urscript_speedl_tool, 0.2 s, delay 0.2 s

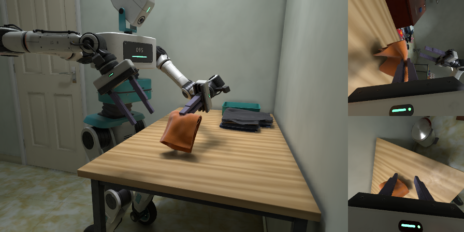R -100 160 712, 55 83 -5, -83 56 7, 59. L 41 189 860, -58 41 -70, -26 -91 -32, 10. Base. Camera 1120, 0 22 98, 100 -2 0

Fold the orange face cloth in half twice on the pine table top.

speedl(in_tool([0.000, 0.000, 0.000, 0.00, 0.00, 0.00]), a=5) # right
rq_move(138) # right
speedl(in_tool([-0.001, 0.009, -0.001, 0.33, 0.00, -0.02]), a=5) # left
rq_move(243) # left
set_base([0.000, 0.000, 0.00])
